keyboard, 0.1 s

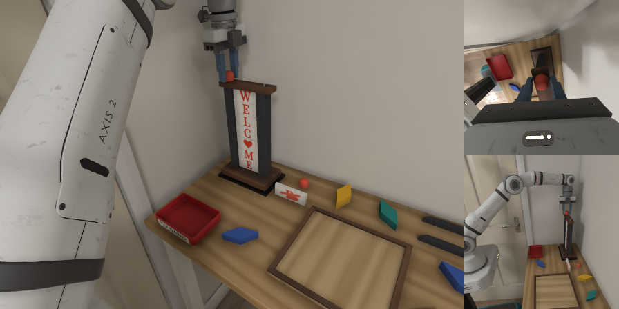R -26 200 717, 0 100 0, 70 0 71, 35. Base. Camera 526, -5 54 84, 100 8 0

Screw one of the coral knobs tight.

> q12
